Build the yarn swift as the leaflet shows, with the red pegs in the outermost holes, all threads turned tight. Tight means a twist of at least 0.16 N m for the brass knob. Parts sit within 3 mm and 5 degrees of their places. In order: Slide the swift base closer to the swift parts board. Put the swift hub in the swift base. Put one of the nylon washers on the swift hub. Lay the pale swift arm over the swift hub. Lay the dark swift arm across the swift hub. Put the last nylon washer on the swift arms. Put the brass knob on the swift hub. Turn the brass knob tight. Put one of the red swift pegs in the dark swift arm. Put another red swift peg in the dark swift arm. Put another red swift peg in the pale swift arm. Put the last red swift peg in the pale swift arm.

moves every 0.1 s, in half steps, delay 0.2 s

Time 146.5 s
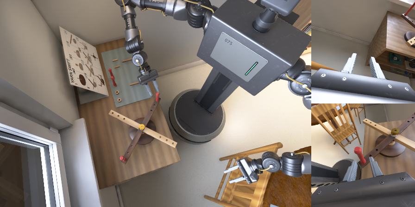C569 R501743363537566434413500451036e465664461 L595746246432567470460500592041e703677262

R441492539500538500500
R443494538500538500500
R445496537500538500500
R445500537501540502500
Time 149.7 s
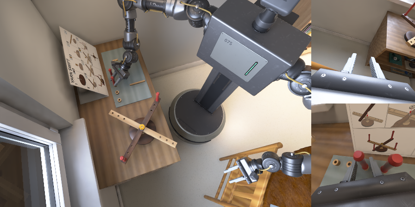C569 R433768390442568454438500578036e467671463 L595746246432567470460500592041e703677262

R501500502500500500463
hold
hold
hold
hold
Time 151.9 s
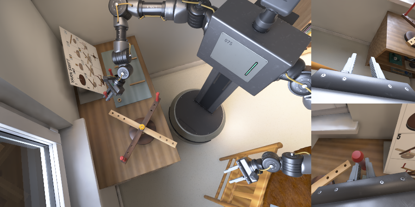C569 R430747352442568455439500579014e459666441 L595746246432567470460500592041e703677262

hold
hold
hold
R510494481
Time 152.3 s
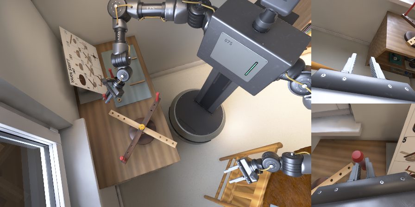C569 R430746349442568455439500579014e458665437 L595746246432567470460500592041e703677262

R517488462
R524484446
R526490445
R524504446
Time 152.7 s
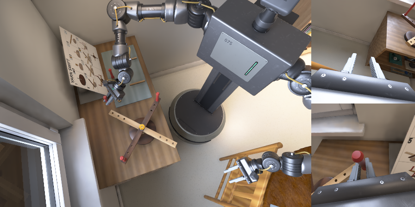C569 R432744344442568455439500579014e457666434 L595746246432567470460500592041e703677262

R521522456
R514534473
R506536490
R502536499
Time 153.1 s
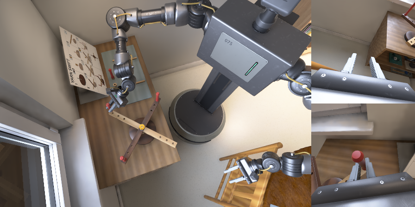C569 R437746334442568455439500579014e457668423 L595746246432567470460500592041e703677262

R500532500
R501522502
hold
hold
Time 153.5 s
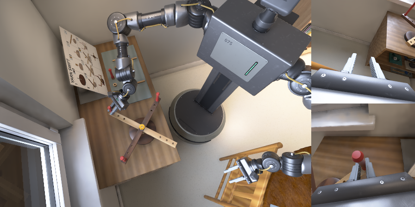C569 R437754334442568455439500579014e457672420 L595746246432567470460500592041e703677262

hold
R500498500500500500522
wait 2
R500500500
hold
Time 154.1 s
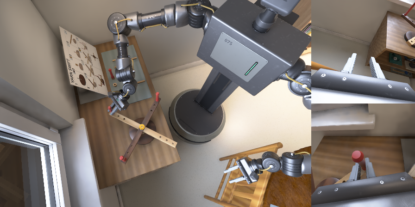C569 R437754334442568455439500579015e458672420 L595746246432567470460500592041e703677262

hold
hold
hold
R509482508
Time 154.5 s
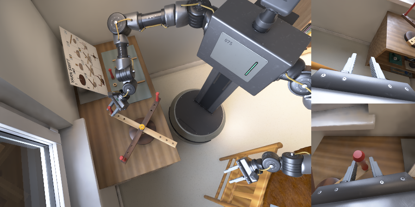C569 R437754334442568455439500579036e458672420 L595746246432567470460500592041e703677262

R520462518e496474514
R527446531500502500500e494470526
R529444546e497470539
R526450573500504500500e500474564
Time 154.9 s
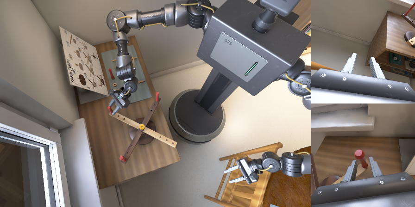C569 R439749336442568455439500579036e457670422 L595746246432567470460500592041e703677262

R520460597500506500500e505472585
R512474613500508500500
R507484619500508500500
R502498619500506500500
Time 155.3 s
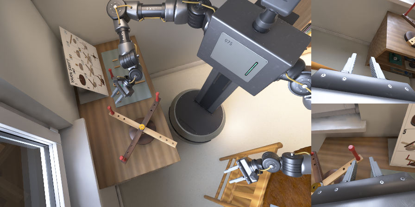C569 R444739351440568457441500581036e457665434 L595746246432567470460500592041e703677262

R498504619500506500500
R493510620500508500500
R489516617500508500500
R484524616500506500500
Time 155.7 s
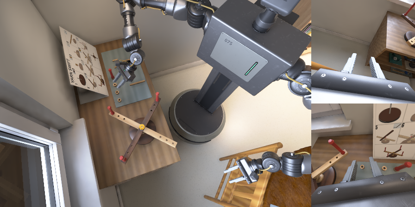C569 R445739375438568460445500584036e464662459 L595746246432567470460500592041e703677262

R480530613500506500500
R473542606500506500500
R469554590500506500500
R466558557
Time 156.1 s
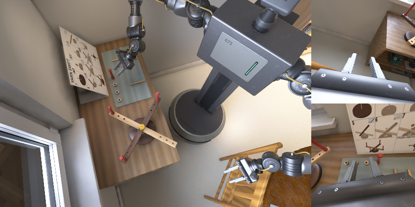C569 R442744399437568463450500586036e475659478 L595746246432567470460500592041e703677262

R469552527
R482532506500502500500
R493512500
hold
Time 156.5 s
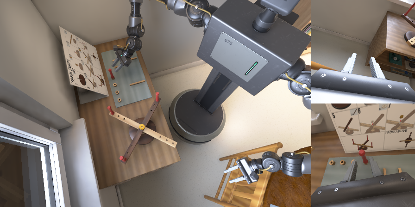C569 R435755409436568464451500587036e476660480 L595746246432567470460500592041e703677262

hold
R489520493
R478540485499500503500
R471552482
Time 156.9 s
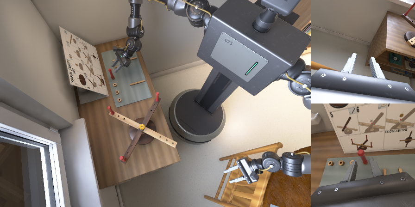C569 R435756409436568465452500588036e476660479 L595746246432567470460500592041e703677262

R469552483e477532456
R474542487e480524461
R482530489
R493516495
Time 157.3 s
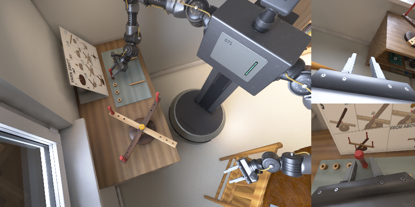C569 R429766406435567464452500588036e471667472 L595746246432567470460500592041e703677262

R496506498
hold
hold
hold
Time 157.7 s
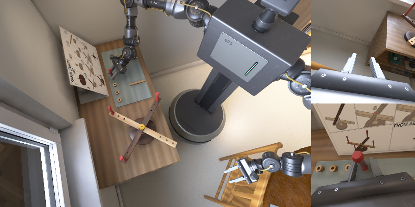C569 R427769405435567465452500588036e469669467 L595746246432567470460500592041e703677262

R501500502500500500463
hold
hold
R500500500
hold
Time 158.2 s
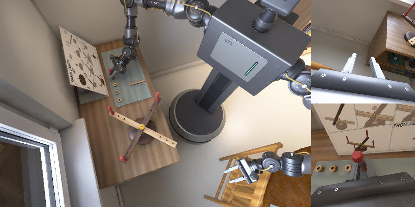C569 R427769405435567465452500588015e469669468 L595746246432567470460500592041e703677262

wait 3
R500476500
R498452497500498500500
R491430480500490500500
R486422460500480500500
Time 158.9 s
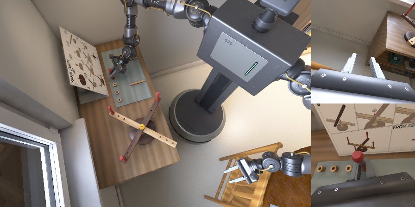C569 R427766405435567465452500588015e470668468 L595746246432567470460500592041e703677262

R499424431500472500500
R521436409500468500500
R543452399502464499500
R556464398501462497500
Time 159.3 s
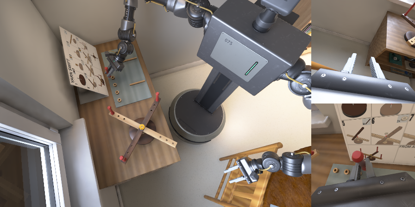C569 R426752395441567455440500580015e472662474 L595746246432567470460500592041e703677262

R566472399499458498500
R568480405498458501500
R568486410500458500500e478506457
R570488413500460500500e475500452
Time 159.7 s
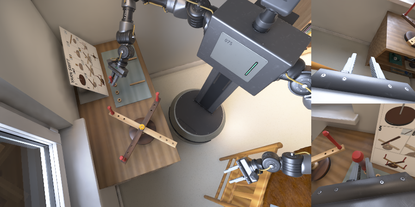C569 R438745374455568441420500560015e469662470 L595746246432567470460500592041e703677262

R570492418499460498500
R572494421500458500500
R573496423500458500500
R572496426500460500500
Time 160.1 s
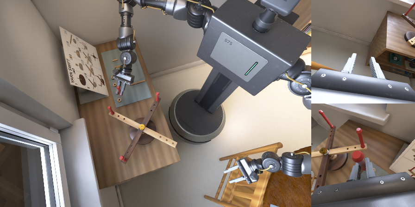C569 R452743357474567431406500535015e465662461 L595746246432567470460500592041e703677262

R573498427499460498500
R573500427499458498500
R578500427500458500500e481504423
R578500431500460500500e483502419
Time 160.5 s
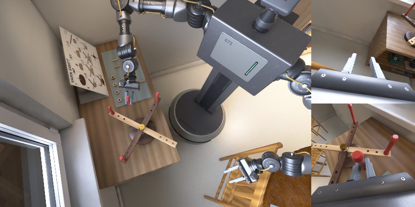C569 R467742341495567426400500507015e461665449 L595746246432567470460500592041e703677262

R580500430500460500500
R583504431500458500500
R585504432500460500500
R592504431500460500500
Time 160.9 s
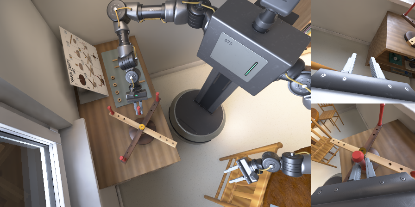C569 R483742327516567428402500478015e457666433 L595746246432567470460500592041e703677262

R595504429500460500500e506504390
R598504429500462500500e513502386
R599506431500464500500
R599506436500466500500
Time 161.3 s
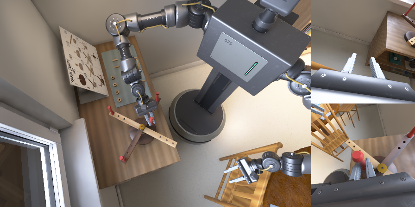C569 R501743313536567435412500452015e457668413 L595746246432567470460500592041e703677262

R584506449500474500500
R564502463500482500500
R535502480
R512500493
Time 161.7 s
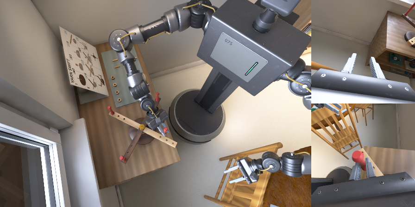C569 R520745300548567444425500434015e462670392 L595746246432567470460500592041e703677262

R501500502500500500500
hold
R498500501
R505496493
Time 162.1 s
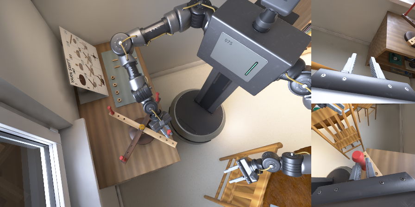C569 R523745299550567446426500432015e463670387 L595746246432567470460500592041e703677262

R517490478
R528488465
R535492457
R531504459
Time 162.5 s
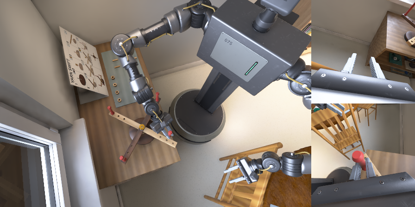C569 R525744296550567446426500432015e464670386 L595746246432567470460500592041e703677262

R522522471
R510534485
R504536495
R500532500e507516496
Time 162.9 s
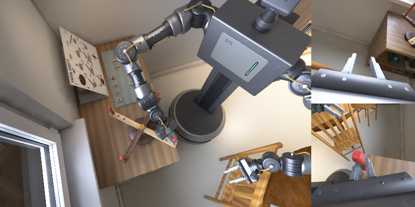C569 R531746289550568446427500432015e468672377 L595746246432567470460500592041e703677262

R501532502
R498524501
hold
hold
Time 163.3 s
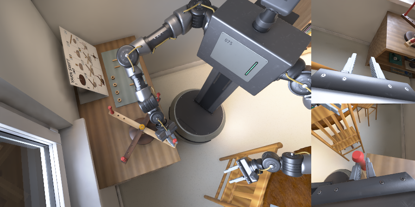C569 R531753288550567446427500432015e470676376 L595746246432567470460500592041e703677262

hold
R498502501500500500522
hold
hold
hold
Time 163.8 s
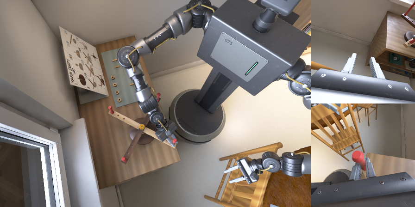C569 R531753288550567445426500432015e471677376 L595746246432567470460500592041e703677262

hold
hold
hold
hold
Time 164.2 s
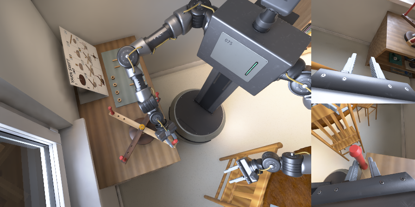C569 R531754288550567445426500432036e471677376 L595746246432567470460500592041e703677262

hold
hold
R492480509
R483462519
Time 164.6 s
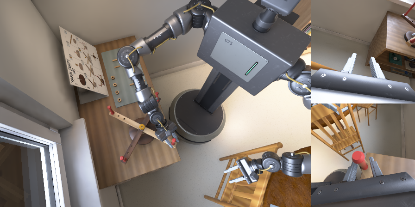C569 R531754288550567445426500432037e471677376 L595746246432567470460500592041e703677262

R474446527
R471438533500500500533
R464426542
R458418547
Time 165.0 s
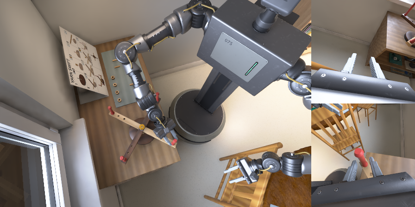C569 R528747292550567445426500432037e467673380 L595746246432567470460500592041e703677262

R453412550
R453416550e473434564
R462430543
R472448532
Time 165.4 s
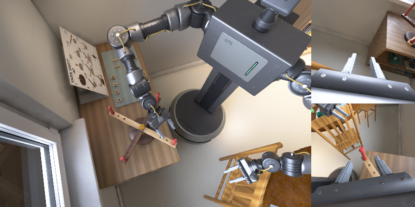C569 R519731301550567445426499433070e460661392 L595746246432567470460500592041e703677262

R485470518
hold
hold
hold
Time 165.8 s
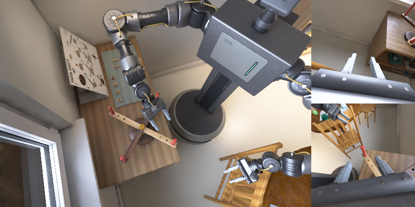C569 R513720308550567445426499432070e457653402 L595746246432567470460500592041e703677262

hold
hold
hold
hold
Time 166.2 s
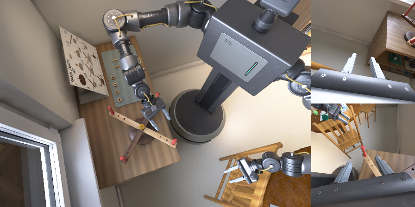C569 R513720308550567445426500432070e457653402 L595746246432567470460500592041e703677262

hold
hold
hold
hold
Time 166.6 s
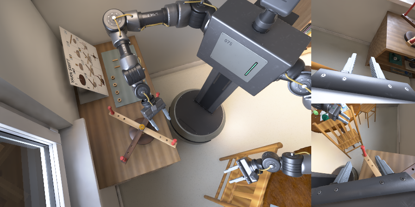C569 R513720308550567445426500432070e457653402 L595746246432567470460500592041e703677262

hold
hold
hold
hold
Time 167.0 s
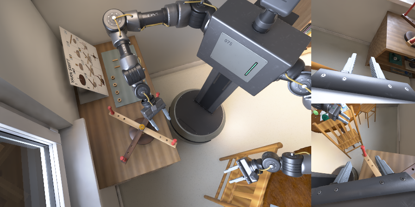C569 R513720308550567445426500432070e457653402 L595746246432567470460500592041e703677262

done
